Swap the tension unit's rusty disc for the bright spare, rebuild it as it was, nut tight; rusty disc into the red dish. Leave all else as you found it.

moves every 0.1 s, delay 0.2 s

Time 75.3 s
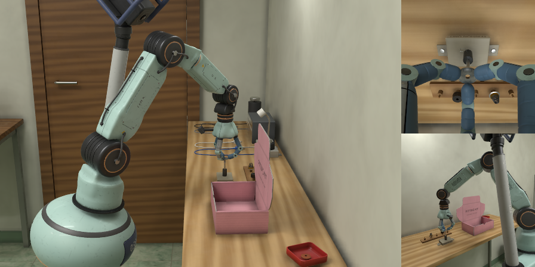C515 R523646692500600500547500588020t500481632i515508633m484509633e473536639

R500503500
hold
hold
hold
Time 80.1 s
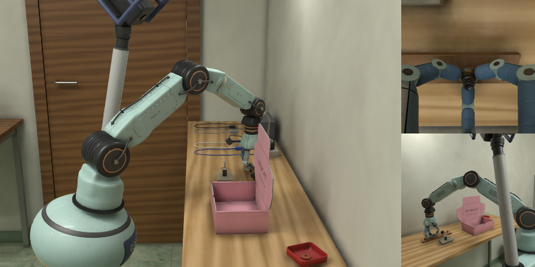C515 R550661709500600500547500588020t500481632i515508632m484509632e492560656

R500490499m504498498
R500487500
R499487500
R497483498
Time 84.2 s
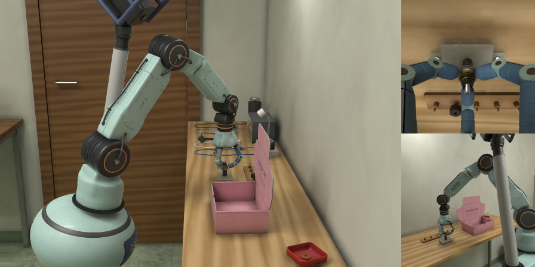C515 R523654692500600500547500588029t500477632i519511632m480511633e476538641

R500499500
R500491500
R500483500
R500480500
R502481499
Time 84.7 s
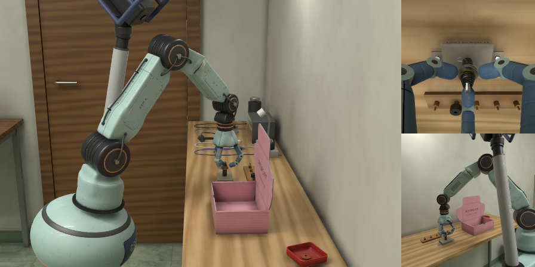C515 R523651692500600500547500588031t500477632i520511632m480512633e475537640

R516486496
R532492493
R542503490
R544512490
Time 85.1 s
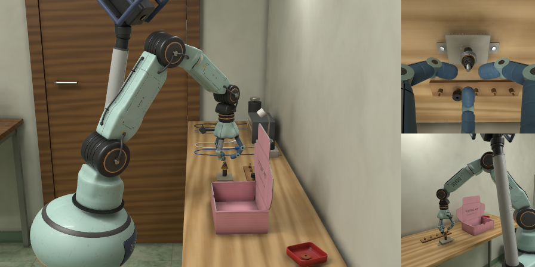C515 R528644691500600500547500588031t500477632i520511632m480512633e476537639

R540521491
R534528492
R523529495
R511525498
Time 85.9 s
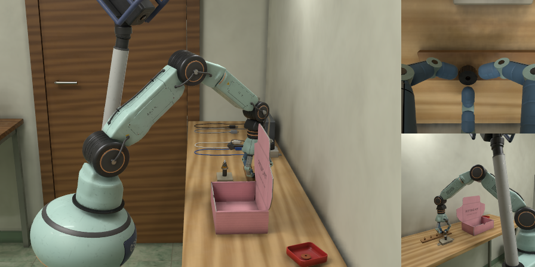C515 R551661687500600500547500588031t500477632i520511632m479512633e491552644

hold
hold
Rt500506500i496498500m505497500
hold
Ri496498500
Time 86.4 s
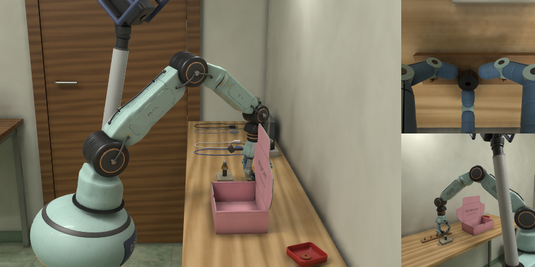C515 R551662687500600500547500588029t500478632i520511632m480511633e491552644

Rt500503500i496497500m505497500
Rt500500501i496497500m502499500
Rt500500499i497498498m504498498
Rt500503497i493497495m507496495
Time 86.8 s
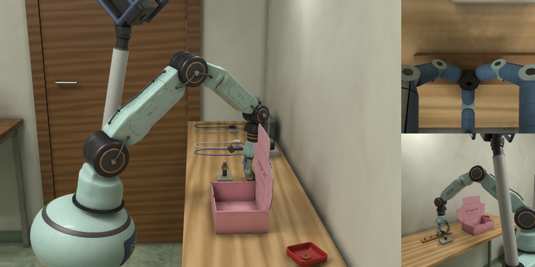C515 R551662687500600500547500588020t500482633i516509633m484509634e491552644

Rt500507495i491495492m510494492
R500497500i491496494m509495493
R500491500t500506497i492496495
R500487500m508496495
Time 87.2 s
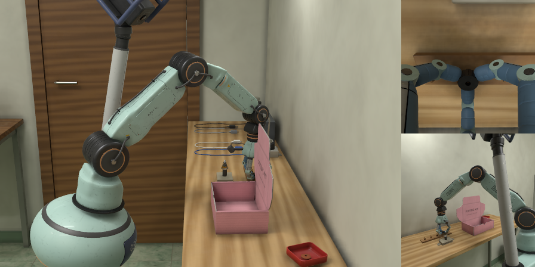C515 R551661687500600500547500588018t500483631i515508631m486508632e491552644

R500487500
R499485500500497500500
R497481501500490500500
R493479501500485500500
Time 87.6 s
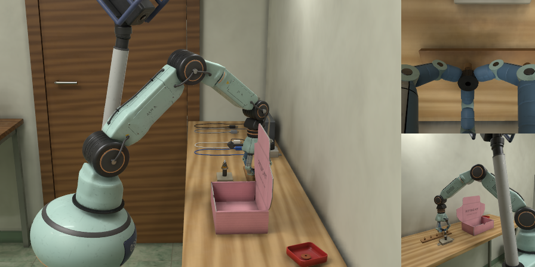C515 R551655687500600500546500589018t500483632i515508631m486508632e489549643

R488480502500483500500
R482483504500482500500
R479486505499482500500
R478488505499482500500
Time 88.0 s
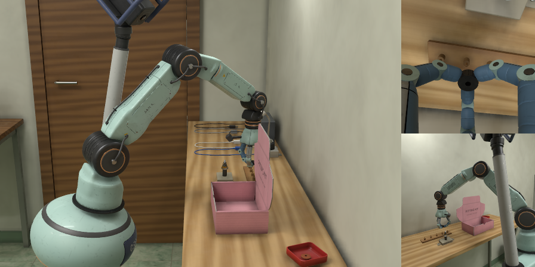C515 R546647688500600500522500597018t500483632i515508631m486508632e484544641

R477491505500482501500
R477493505500483501500
R476495505500483500500
R475498505500482500500
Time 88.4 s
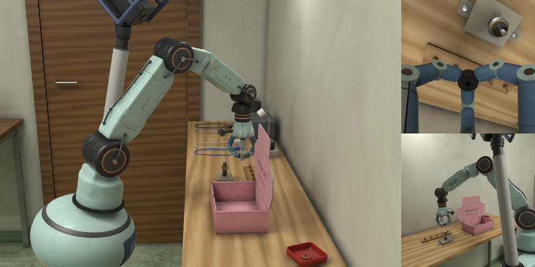C515 R536643690500600500495500600018t500483632i515508631m486508632e478539639

R476500506500482500500
R479502505500484500500
R485506503500489501500
R492506502500482501500
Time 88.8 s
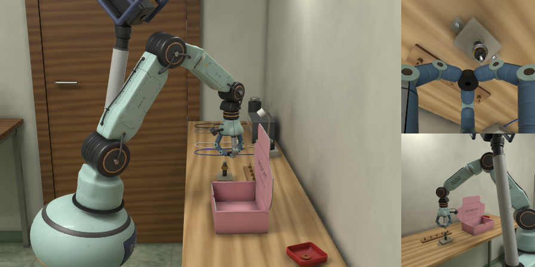C515 R525642692500600500469500595018t500483632i515508631m486508632e473535638

R497504501500463500500
R500501500500449500500
R500500500500445500500
R500500500500446499500
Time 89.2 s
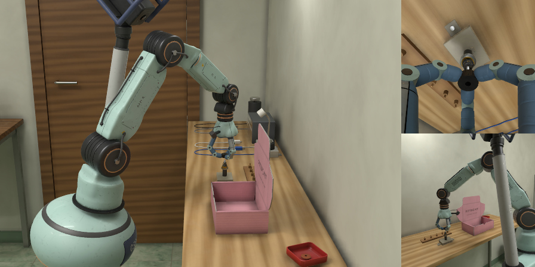C515 R523644692500600500435500576018t500483632i515508631m486508632e473535638

R500500500499444499500
R500499500499445499500
R500500500500445500500
R500500500500458500500
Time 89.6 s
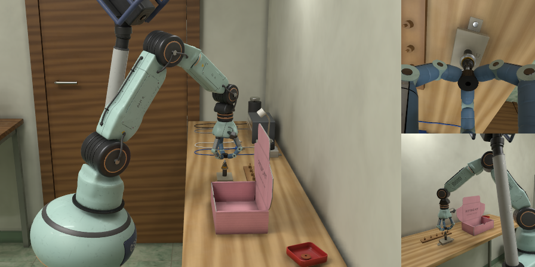C515 R523644692500600500400500492018t500483632i515508631m486508632e473535638

R500500500500480500500
hold
hold
R500505500
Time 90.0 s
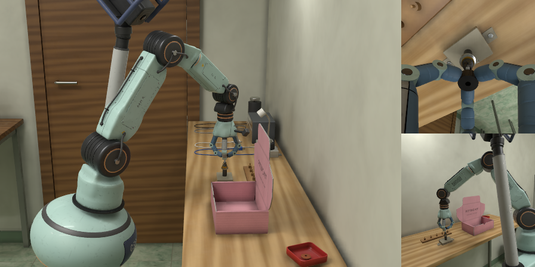C515 R523644692500600500411500455018t500483632i515508631m486508632e473535638

R499510501t500506496i493495495m507496496
R499509501
R500506500
hold
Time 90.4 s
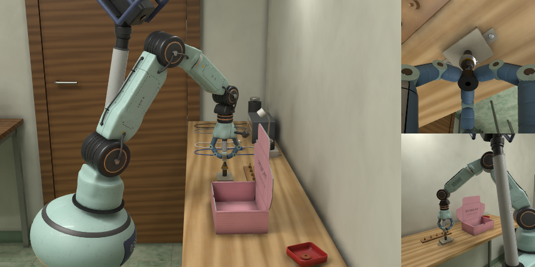C515 R523647692499600500411500455018t500483631i515508631m485508632e474536639

hold
R499500500
hold
hold
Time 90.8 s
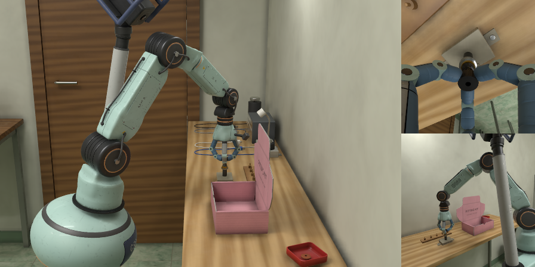C515 R523648692499600500411500455018t500483631i515508631m486507632e474536639

R500501500
R500503500i492495495m508495495
R499502500500501499500
R499501500500505500500
R499501500500523500500
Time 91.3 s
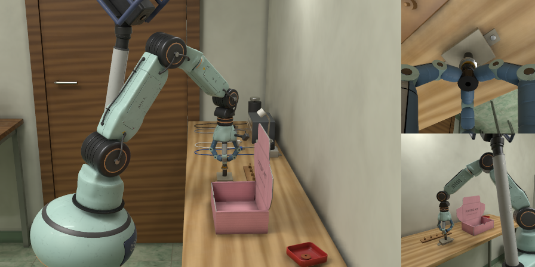C515 R523648692500600500410500456017t500483631i515507631m486507631e474536640

R500501500500543500500
R500501500501552500500
R499501499501553500500
R499501499500553501500
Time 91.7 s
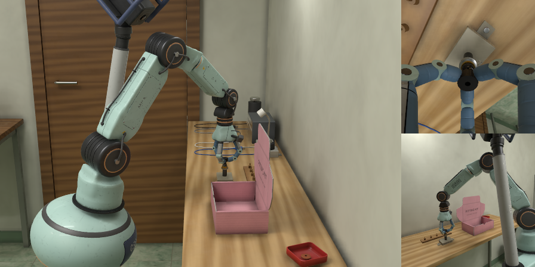C515 R523648692500600500401500517017t500483631i515507631m486507631e474536640

R499501499500554501500
R499501499500553500500
R499501499501553500500
R499501499501554501500
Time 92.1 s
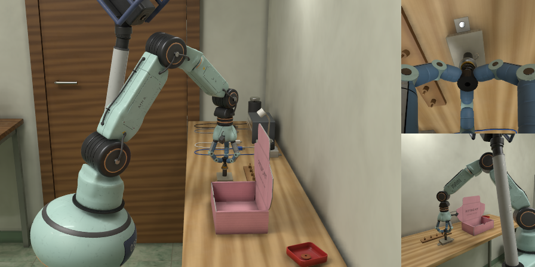C515 R523648692500600500444500583018t500483631i515507631m485507632e474536640

R498501499500554501500
R498501500500554501500
R498501500501553500500
R498501500501554500500
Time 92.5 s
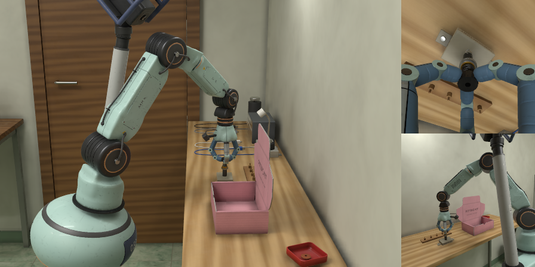C515 R523648692500600500510500599018t500483631i514508631m485507632e474536640

R498501500500554501500
R498501500500554501500
R498501500500554500500
R498501500500554500500
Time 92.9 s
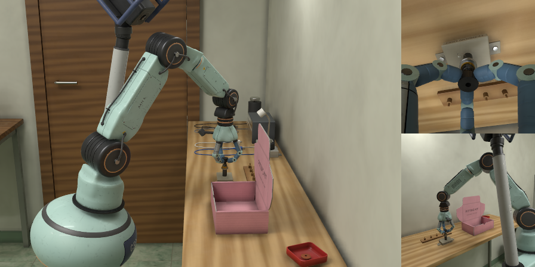C515 R523648692500600500584500554017t500483631i515508631m485507632e474536640

R498501501501554500500
R498501501501553500500
R499501501501554501500
R499501501500554501500
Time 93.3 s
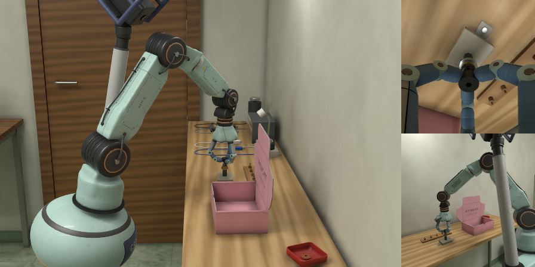C515 R523648692500600500597500476017t500484631i515508631m485508632e474536639

R499501501500553500500
R499501501500553500500
R499501501501553500500
R499501501501553500500
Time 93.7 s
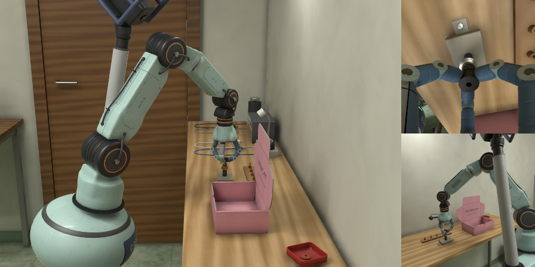C515 R523649692500600500550500413017t500484631i516508631m486508631e474536640

R499501501500553500500
R500501501500554501500
R500501500501550501500
R500501500500532500500
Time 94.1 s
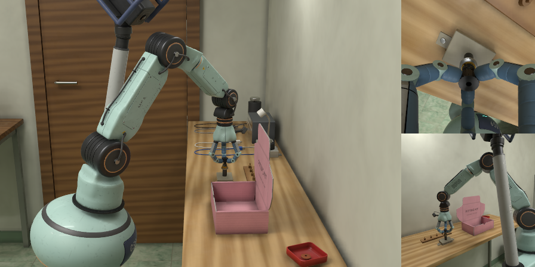C515 R523649692499600500473500404017t500483631i516508631m486507631e474536640

hold
R500501500500502500500
hold
Rt500505497i493496496m506497497
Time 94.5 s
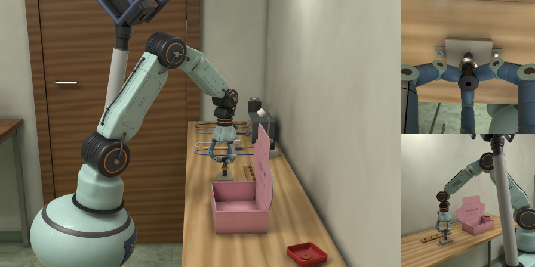C515 R523649692500600500456500410018t500483631i516507631m486507631e474536640

Rt500502499i497499499m502499499
R500501500500499500500t500499500i501500500m499500500
R500499500500498500500t500497500i503502500m497501500
R501497500500495500500t500497500m497501500
R501498500500477500500m498501500
R501499500500457499500
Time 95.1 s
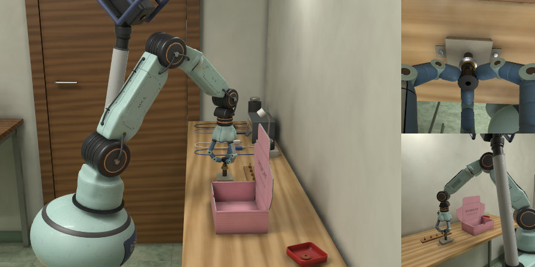C515 R523648692500600500459500409023t500480631i518509631m484508632e474536639

R501500500500447499500m499501500
R500500500500446500500t500499501i500501501m498502501
R500500500500446500500
R500500500500446500500t500499501i501501501
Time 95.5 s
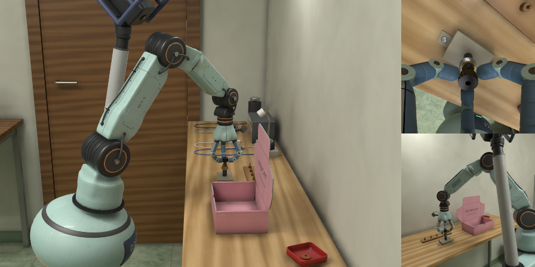C515 R523648692500600500540500408026t500479631i519510632m482510632e474536639

R500500500499446499500t500499501m499501500
R500500500499446499500i500501500
R500500500500445500500i500501500
R500500500500445500500
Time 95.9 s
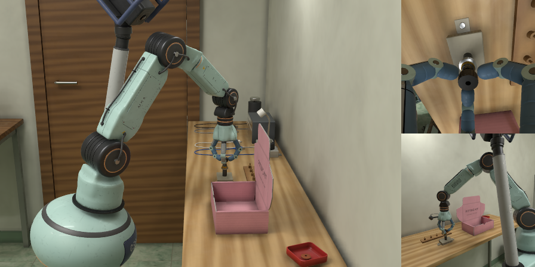C515 R523648692500600500590500456028t500478632i519510632m481511632e474536639

R500500500500446500500
R500500500499446500500
R500500500499446499500
R500500500500447500500
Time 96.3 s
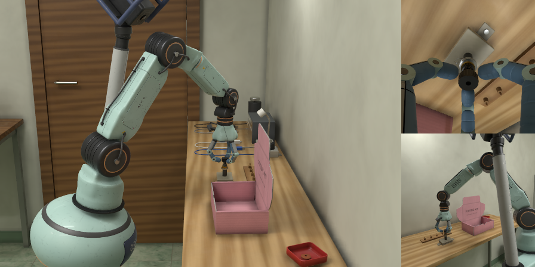C515 R523648692500600500593500537029t500478633i519511632m481511632e474536639

R500500500500446500500
R500500500500446500500
R500500500499447499500
R500500500499447499500
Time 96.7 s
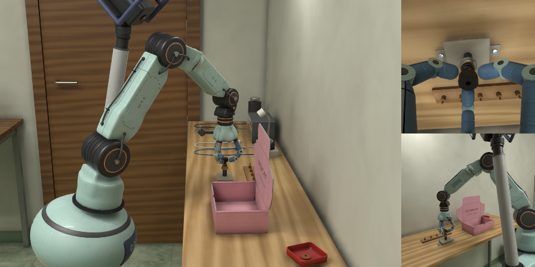C515 R523648692500600500527500596029t500478633i519511632m481511632e474536639

R500500500500447500500
R500500500500445500500
R500500500500445500500
R500500500499445499500
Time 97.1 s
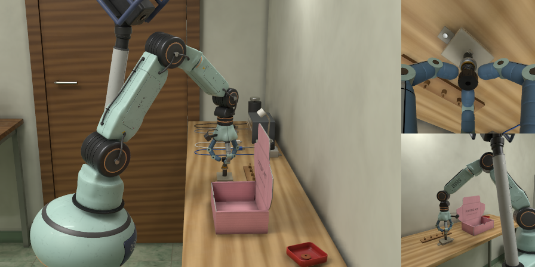C515 R523648692500600500449500586029t500478633i519511632m481511632e474536639

R500500500499446499500
R500500500500446500500
R500500500500446500500
R500500500500447499500
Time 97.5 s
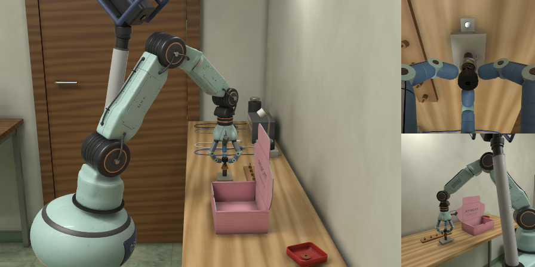C515 R523648692500600500402500521029t500478633i519511632m481511632e474536639

R500500500500446499500
R500500500499449500500
R500500500499469500500
R500500500500489500500
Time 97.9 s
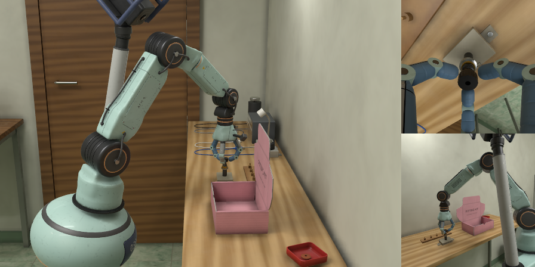C515 R523648692500600500414500449029t500478633i519511632m481511632e474536639

hold
hold
R500500500500501500500t500505500i496498500m504498500
R500500500500502500500
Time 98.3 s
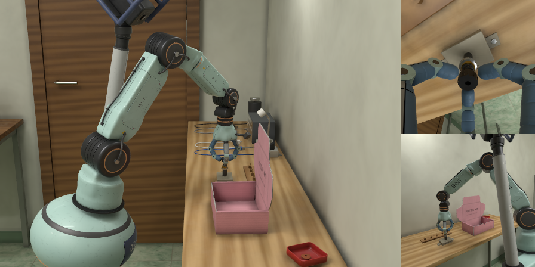C515 R523648692500600500416500445029t500478633i519511632m481511632e474536639

Rt500505500i496498500m504498500
R500500500500505500500t500504500i496497500m504498500
R500500500500523500500t500499500i500499500m501500500
R500500500500543500500t500502498i496498497m504497497
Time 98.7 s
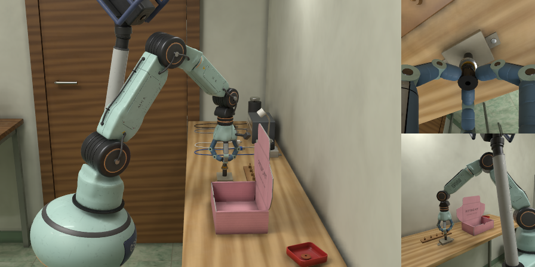C515 R523648692500600500414500449020t500483633i516509633m484509633e474536639

R500500500501553500500t500505496i492496494m508495494
R500500500501554500500t500508494i489494492m510493492
R500500500500554501500t500507495
R500499500500553501500t500506496i491495494m509494494
